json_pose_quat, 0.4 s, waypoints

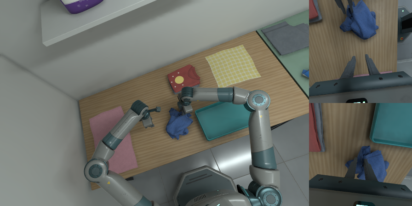R 639 -53 60, 0 17 -98, -100 1 0, 26. L 612 163 164, 0 0 -100, -100 1 0, 38. Base. Camera 261 29 1207, 41 6 -91, -30 -93 -20
{"right": {"position": [0.639, -0.053, 0.060], "rotation": [0.061, -0.702, 0.707, 0.062], "gripper": 0.026}, "left": {"position": [0.612, 0.163, 0.164], "rotation": [0.003, 0.703, -0.711, 0.000], "gripper": 0.038}, "base": [0.000, 0.000, 0.000]}

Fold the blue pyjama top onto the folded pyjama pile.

{"right": {"position": [0.641, -0.053, 0.057], "rotation": [0.061, -0.702, 0.707, 0.061]}}
